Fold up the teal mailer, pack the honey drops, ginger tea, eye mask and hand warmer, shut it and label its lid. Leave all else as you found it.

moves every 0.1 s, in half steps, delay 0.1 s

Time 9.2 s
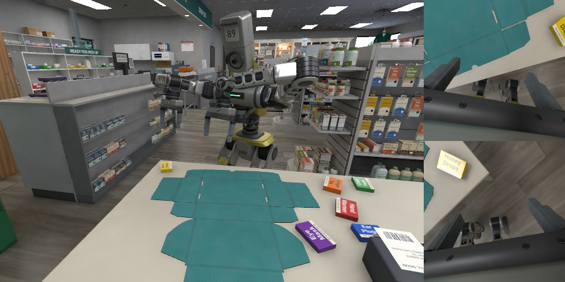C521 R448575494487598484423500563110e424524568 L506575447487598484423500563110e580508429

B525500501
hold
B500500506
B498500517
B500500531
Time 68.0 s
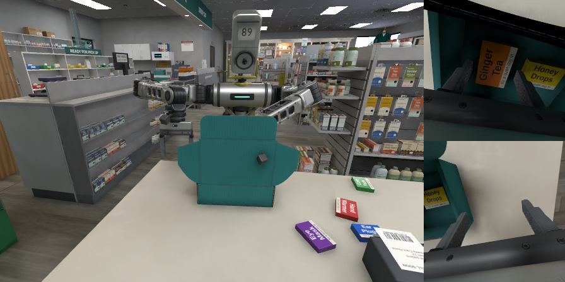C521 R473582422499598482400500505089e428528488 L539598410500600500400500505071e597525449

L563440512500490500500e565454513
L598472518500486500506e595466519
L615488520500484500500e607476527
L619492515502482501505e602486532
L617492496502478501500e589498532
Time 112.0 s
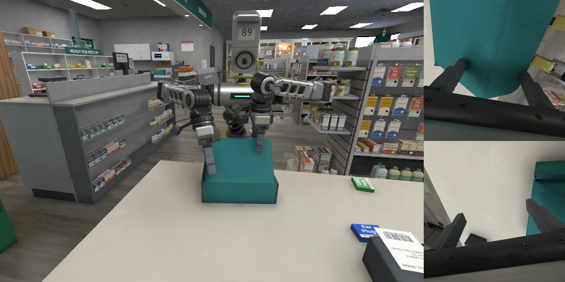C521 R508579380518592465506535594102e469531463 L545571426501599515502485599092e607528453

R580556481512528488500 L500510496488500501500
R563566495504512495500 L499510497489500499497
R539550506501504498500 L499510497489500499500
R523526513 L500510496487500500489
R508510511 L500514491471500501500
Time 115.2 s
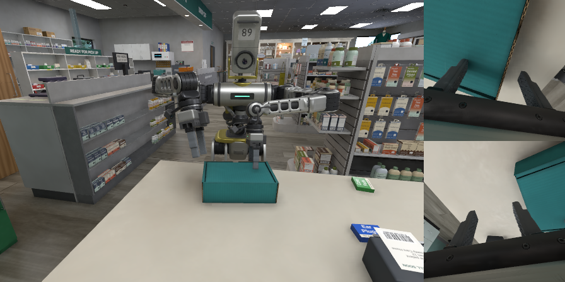C521 R496566390519593469525526593060e453524471 L545597432499596474502527596086e617536454

hold
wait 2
L503462499e501474503
L508422493500500500496
L528422474493502501500
L554450453488504501495
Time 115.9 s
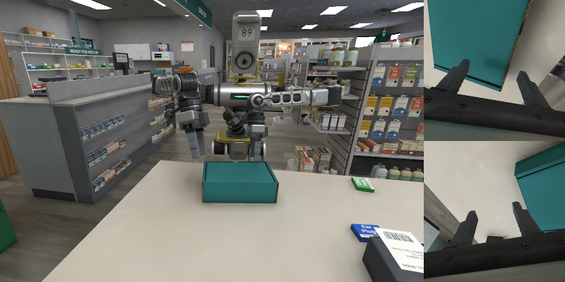C521 R496566389519593469525526593060e453524471 L548585430499596472503528596082e620530455

L574472434483506503500
L583484424479508503495
L586490422479508503500
L587492420479506503496e567508537
L587490420477506502500e558508537
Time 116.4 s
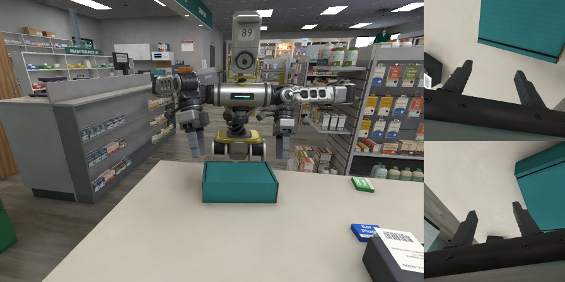C521 R496566389519593469525526593060e453524471 L570579409494589455508546589068e640531464

L586490422478508500495e552512536
L588490423479508503500e545514535
L588486423479506503495
L588488423477506502500
L586488422477506502495
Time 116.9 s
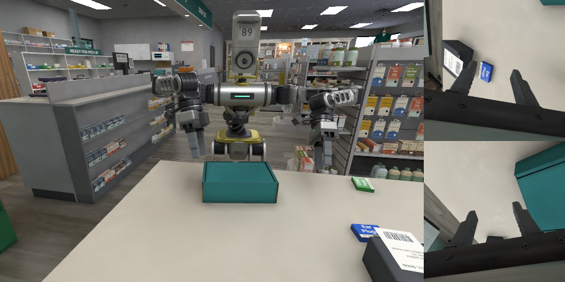C521 R496566389519593469525526593060e453524471 L595576387488577438513563576058e652535473

L586488424479508503500
L582488426479508503500
L569490440481504502500
L549494457487504500500
L524496478493502501500
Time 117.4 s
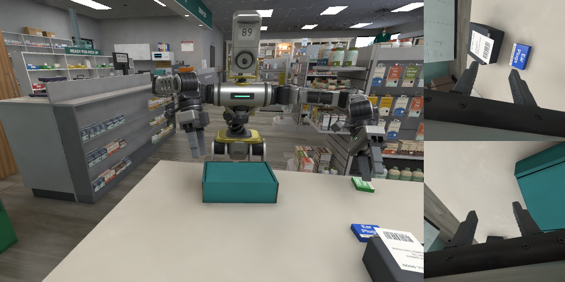C521 R496566389519593469525526593060e453524471 L615574370483565426516576563053e654539476

L505498494497500501497
hold
hold
hold
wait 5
B504500500
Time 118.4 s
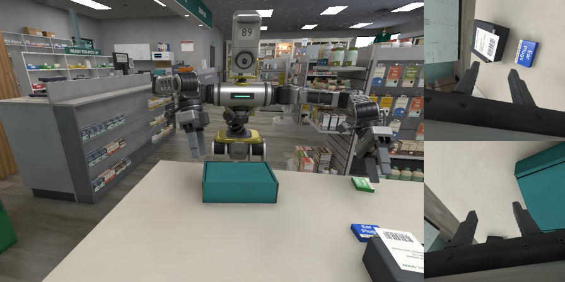C521 R496566389519593469525526593060e453524471 L616573369483564425515577562050e654539476

B515500500
L498504499 B525500499
B527500499
B517500500
L501496503
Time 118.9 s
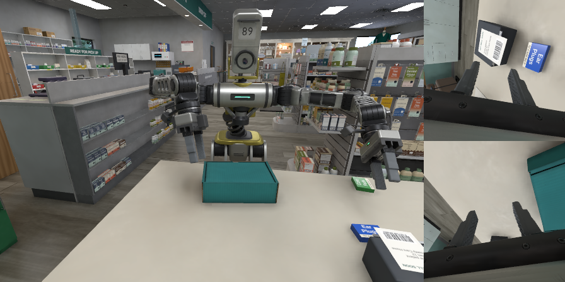C521 R495567379519593469526526593060e452524460 L614574358482564426515576563050e653539465

hold
hold
hold
hold
hold
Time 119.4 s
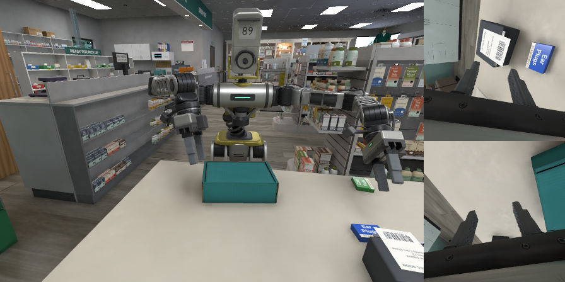C521 R495566379519593469525526593060e452524461 L615574359483564425515577562050e653539466

L496542485
L492582470
L490588462
L490564457499498502500
L489536455
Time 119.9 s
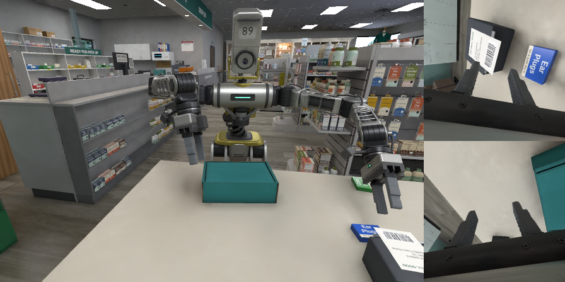C521 R495566379519593469525526593060e452524461 L613590351482564425514577563050e646546459

L489516453500500500500
L490506460
L493502472
L498500486
hold
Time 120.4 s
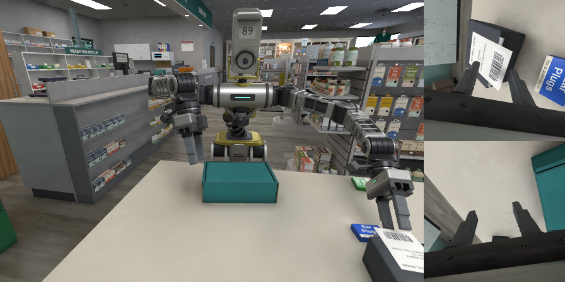C521 R495566379519593469525526593060e452524461 L610592342482564425515577563050e637548452

L500500500
L500500500500500500460
L500500500500500500460
L500500500500500500465
hold
hold
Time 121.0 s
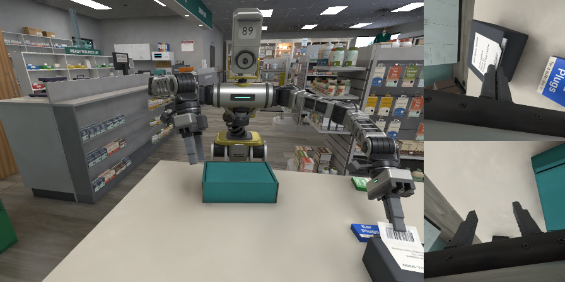C521 R495566379519593469526526593060e452524461 L610591341482563425514577562000e636548452

hold
R461514521509496500490 L501488507
R422530547517492502475 L503462512
R410542563524490501500 L502424514e523458513
R421544571526490501491 L501406521
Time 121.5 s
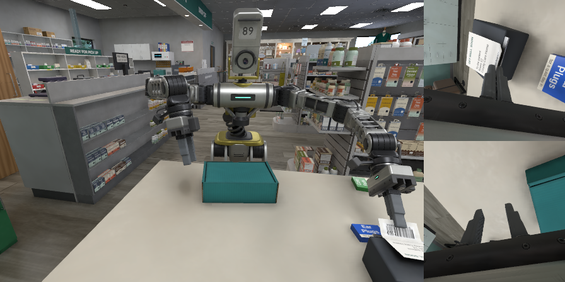C521 R487570384519595475523520595035e447526464 L611587342482564425515577562000e638546453

R445538563521490501500 L488412530
R470528548518492500500 L467430537500498500500
R488516525511496501500 L436460545
R496506509 L410486552497498501500
L399498558497498501500
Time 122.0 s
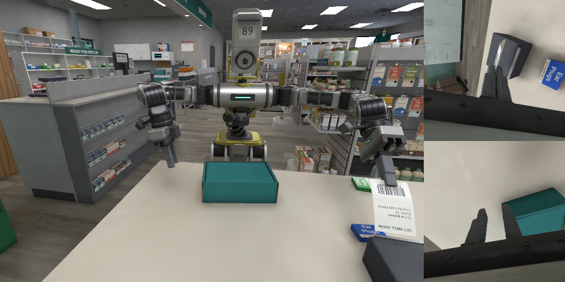C521 R474578399520598494515503599026e438530470 L603567351483564425514577562000e644536457

L396498559497498501500e488486492
L396498559497498501500
R501500498 L398500560
L396500559499498502500
L397498557497496501500
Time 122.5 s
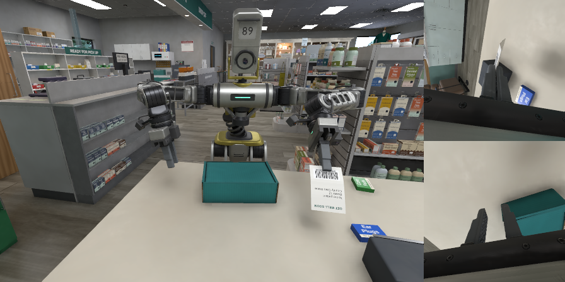C521 R474578399520598494515503599026e438529470 L572567370485562423512579560000e638534453

L396498559
L398500560499498502500e437490470
L399500558499498502500e430490471
L397498557497498501500e418492472
L396498559e407492475
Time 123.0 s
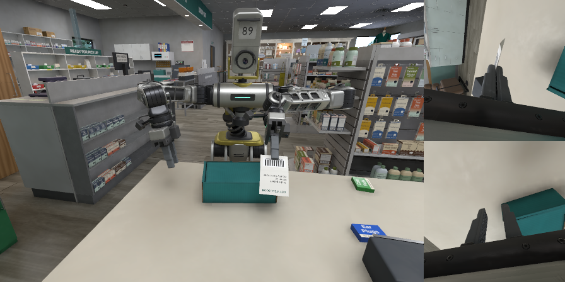C521 R474578399520598494515503599026e438529470 L543566386486560421510580559000e619532445

L398498560498498499500e405494481
L399498558497498501500e400498487
L402500557497498501500e398496495
L419500548
L441498534500498500500
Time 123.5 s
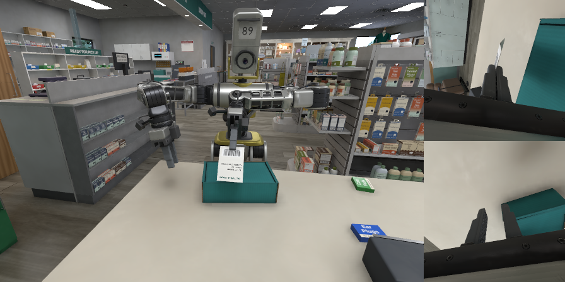C521 R474578399520598494515503599026e438529470 L516566402488558419509582557000e593531442

L470500517
L491500505
hold
hold
L500500500
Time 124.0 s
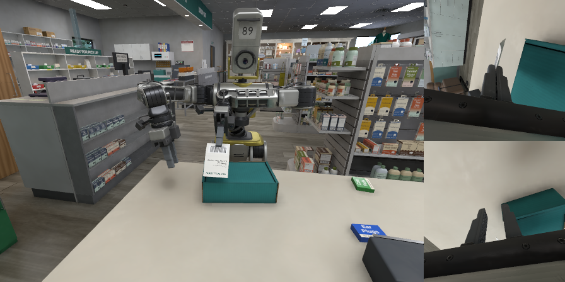C521 R474578399520598494515503599026e438529470 L510565405488558419508582557000e588531442

hold
hold
R499498502
hold
R500500500
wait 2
B495500504
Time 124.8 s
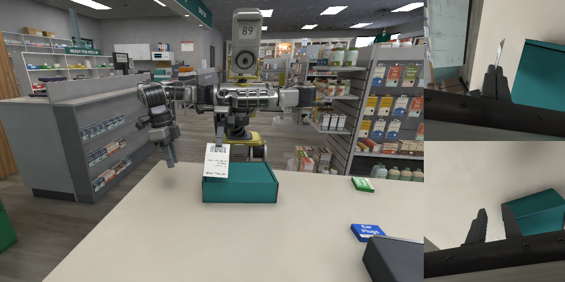C521 R474578399520598494515503599026e438529470 L510565405488558419508582557000e588531442

B483500516
B468499530
R503496504 L503496504497500501500 B458499538
L503498504 B458499538
B468499529
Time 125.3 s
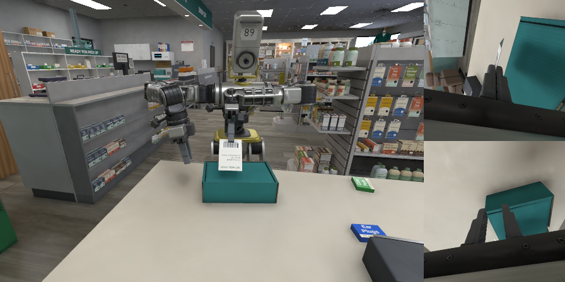C521 R489578409520598496504503600026e446529475 L525565420497557418502582557000e599531465

L499502497 B484499514
L495504496
hold
hold
R499498502
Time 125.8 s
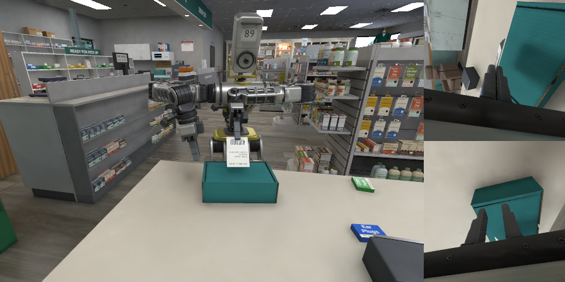C521 R492578411520598497502503600026e447529477 L527566423499557418500582557000e600531470

hold
hold
hold
R502500496 L502500496
R512502493 L503506495
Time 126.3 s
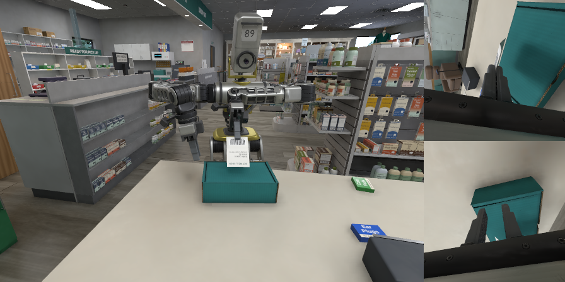C521 R492578411520598497502503600026e447529477 L527566423499557418500582557000e600531470

R547508494 L503538499
R583514498500498500500 L503570504
R600516499 L500574509
R603514498 L500562513
R600516499 L498552517
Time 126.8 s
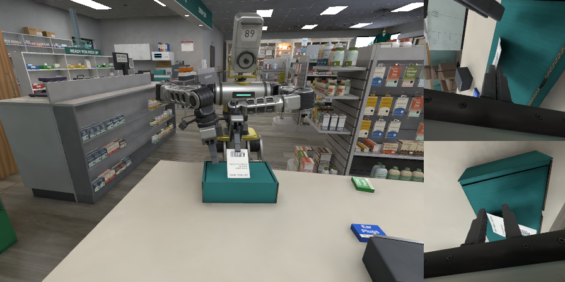C521 R511581410520598497501503600026e456530472 L528579423499557418500582557000e600538469

R589520500 L501546516
R560526500 L500536513
R529532499 L500524509e496504500
R511538501 L497512505e496500500
R502538501
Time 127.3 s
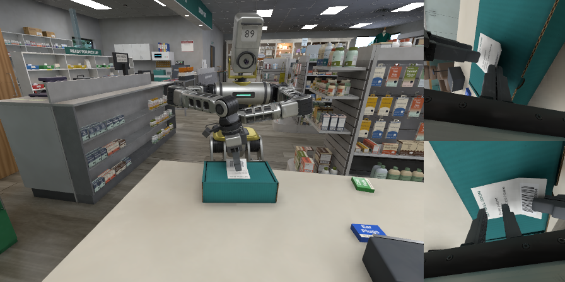C521 R528589410520598497501503600026e469534466 L528589427499557418500582557000e599543469

R498532499
R498522499 L500500500
R498518499 L500500500
hold
hold
L500500500500500500518
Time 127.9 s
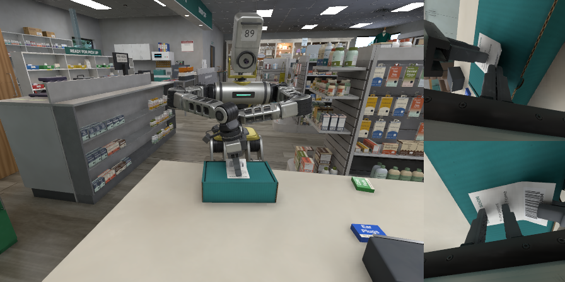C521 R528592410521598497501503600026e469536466 L528589427499557418500582557000e599544469

hold
L501502503503500499500
hold
L500496513
L501490536
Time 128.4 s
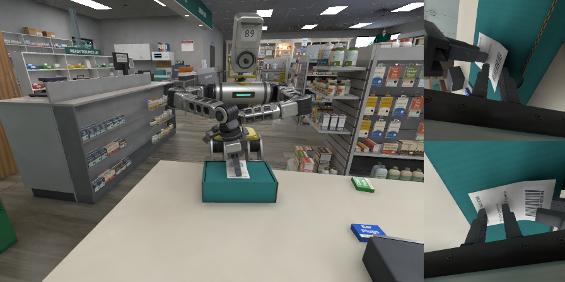C521 R528592410521598497501503600026e469536466 L528589429499557418501582557018e599543469

L504486546
L511482547
L532472531
L563458508
L589452490500498500516e589462509
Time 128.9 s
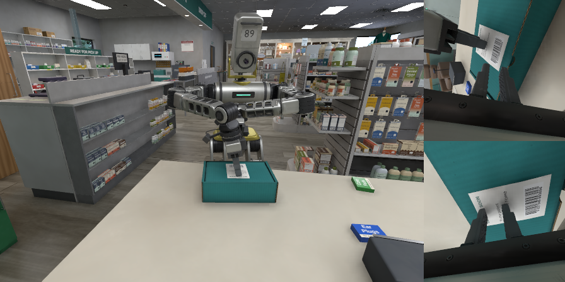C521 R528592410521598497501503600026e469536466 L533583438499557418501582557018e602541469

L601456480e609462519
R503512504500500500540 L606462478500500500531e616472531
R513500511500500500540 L611468478e614478544
R523494522500500500540 L599474479500500500513
R529494527500500500518 L577478484
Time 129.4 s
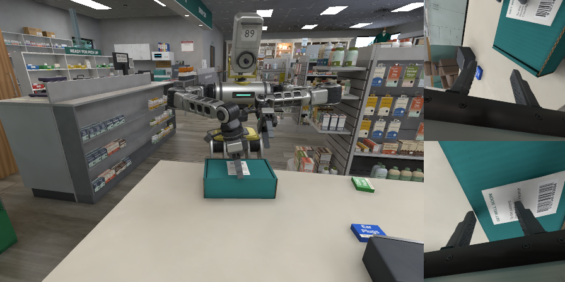C521 R530592412521598498501502600066e469535466 L562572433499557418500582557070e631533476

R522502519 L548486492
R511518510 L520494496
R492514503
R473496500
R453490500e465486512
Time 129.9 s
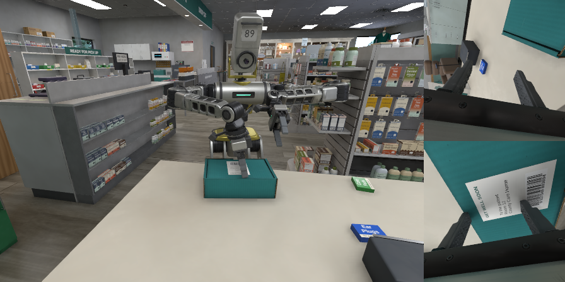C521 R531592416521598498501502600084e467535467 L570569432499557418500582557071e643532483

R445492500 L500502500
R453504500
R478520500
R496512500499500502460
R500496500499500502460
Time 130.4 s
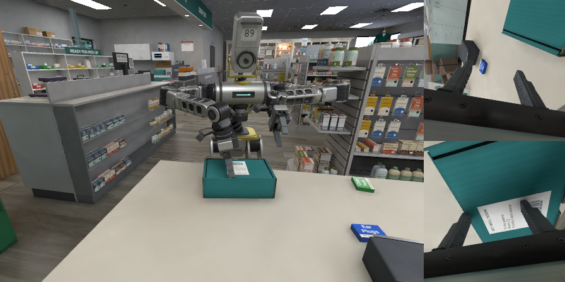C521 R522593416521598497501502600081e461534469 L570569432499557418500582557071e643532483

R500490496500500500460
R501492498
R502504501
R502518501
R509514500
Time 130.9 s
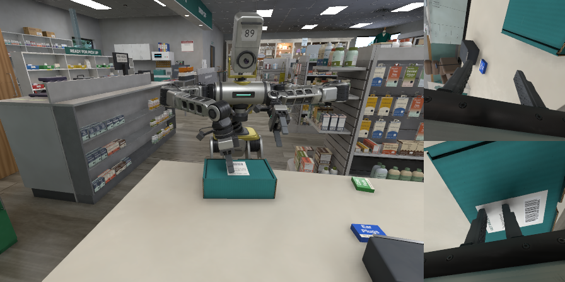C521 R522593416521598497501502600026e461534469 L570569432499557418500582557071e643532483

R527496500
R547490500500500500500
R556492498
R547504500
R522518500
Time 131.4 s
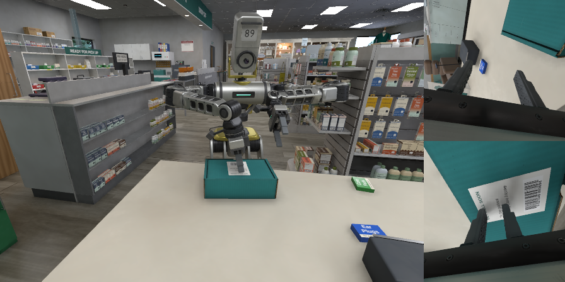C521 R533592416520598497501503600027e469534466 L570569432499557418500582557071e643532483

R500496500
R489448504
R467422513500500500509
R432434530
R405454541500500500510
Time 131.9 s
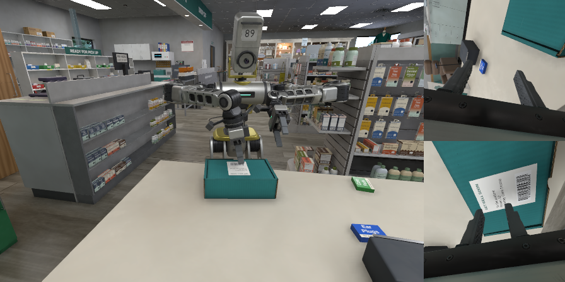C521 R526580419520598497502503600036e461529470 L571569432499557418500582557071e643532483

R393464546
R393468548501500498509e409486560
R393468548
R402472542502498501505
R422478533
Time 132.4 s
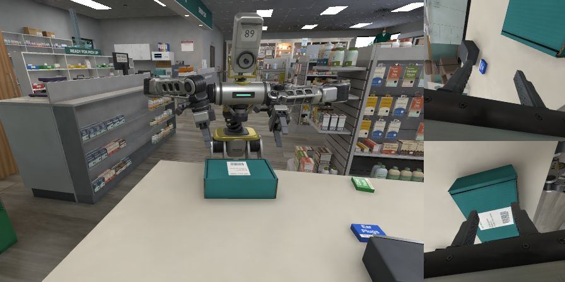C521 R499572430521598496502503600060e441526483 L570570432499557418500582557071e643532483

R452486521
R480494508
hold
R500500500
hold
R522510495500500500489
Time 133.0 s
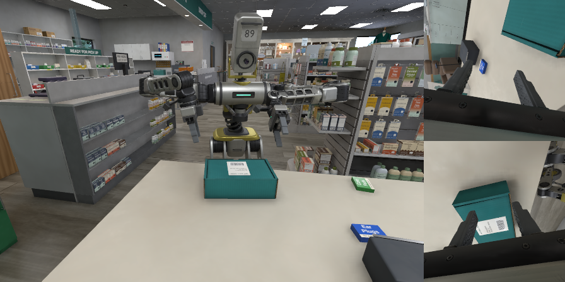C521 R490569434521598497501503600060e433527490 L570569432499557418500582557071e643532483

R563528488
R594542485500500500487
R604546483
R598550485500500500491
R589556485e562512454
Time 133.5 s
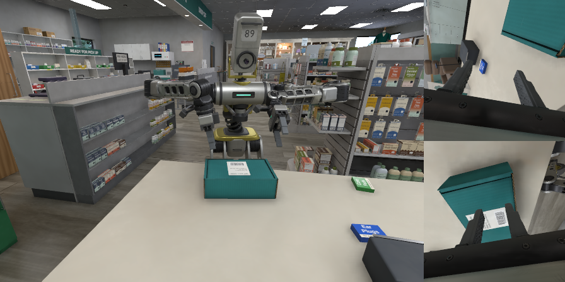C521 R511578431521598497501502600027e447529478 L570570432499557418500582557071e642532483

R567558490e546512469
R534554494
R510546498
R502536501
R503516499
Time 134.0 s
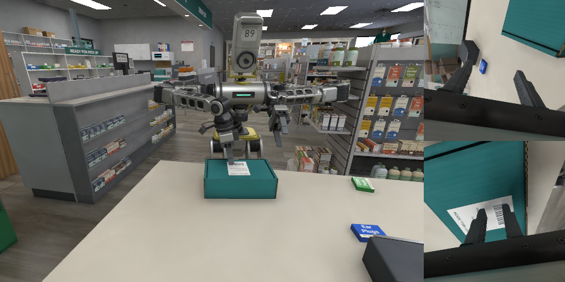C521 R523592429520598498501502600027e454532473 L570570432499557418500582557071e642532483

R509494500
R531490500
R563490499
R564502502
R532518502
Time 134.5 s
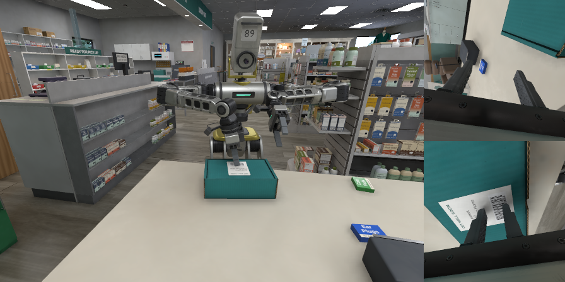C521 R530592429521598497501502600027e459532470 L570570432499557418500582557071e643532483

R504512500
R496492498
R496466500
R493432501
R473426505500500500508
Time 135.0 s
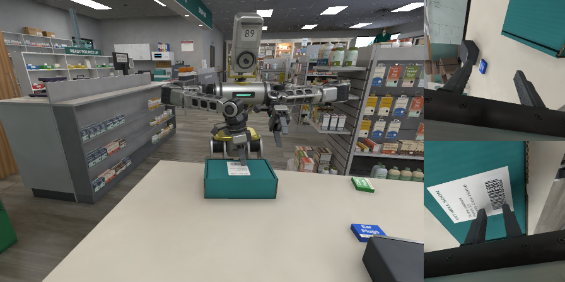C521 R534588429521598497501502600027e462530469 L570570432499557418500582557071e643532483

R443442508
R419458512500500500510
R406468515e427488545
R399470516500500500510e429488550
R399472516
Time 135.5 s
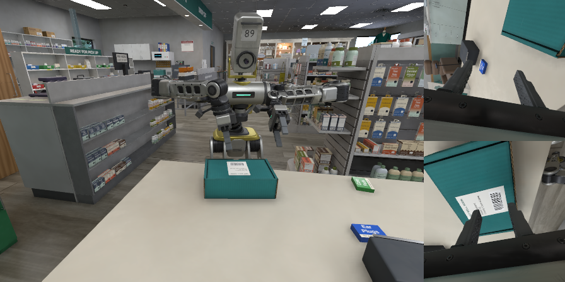C521 R518575432521598497501503600045e449526477 L570570432499557418500582557071e643532483

R411476515502500501505
R433482510
R459490507
R483496503
hold
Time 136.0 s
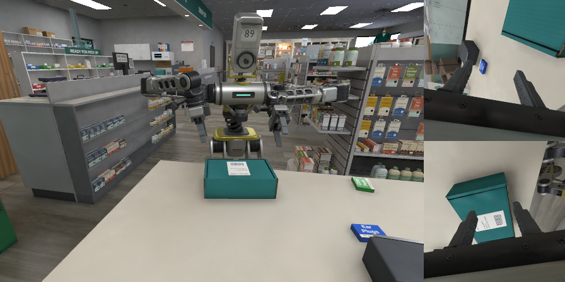C521 R496569435521598497501503600060e435526488 L570569432499557418500582557071e643532483

hold
hold
hold
hold
hold
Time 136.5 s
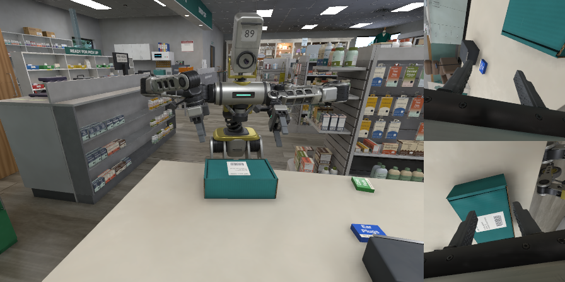C521 R496569435521598497501502600060e436526488 L570570432499557418500582557071e643532483

hold
hold
hold
hold
hold
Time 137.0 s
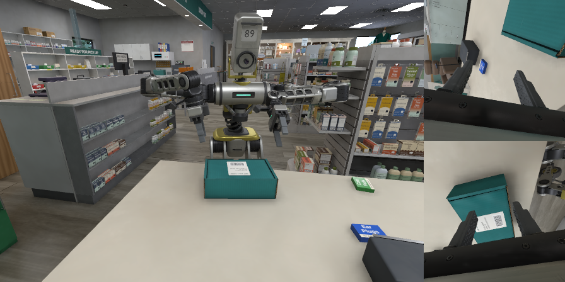C521 R496569435521598497501502600060e436526488 L570570432499557418500582557071e643532483

done
